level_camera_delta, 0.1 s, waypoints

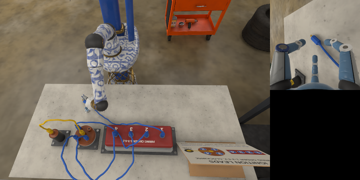R -354 959 495, -57 71 42, 57 71 -42, 60, tips 0 -38 146, 33 19 146, -33 19 146. Base. Camera 1014, -3 85 52, 100 3 0

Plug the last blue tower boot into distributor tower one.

R483521513500500500489t500506500i495497500m505497500 B500500500
